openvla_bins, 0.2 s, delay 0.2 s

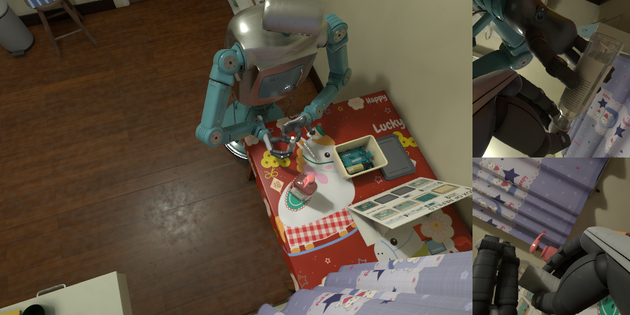R 241 -43 1341, 92 10 -37, -23 91 -34, 25, tips 15 26 124, 21 65 126, 4 66 125. L 238 -76 1277, -10 65 -75, 99 2 -11, 16, tips 16 -28 124, 21 -61 126, 4 -58 125. Base. Camera 2061, 3 -38 -93

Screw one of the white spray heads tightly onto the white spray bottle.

128 128 128 129 134 143 27 128 128 128 128 128 128 128 128 128 128 128 128 128 128 128 3 128 128 128 128 128 128 128 128 128 128 128 128
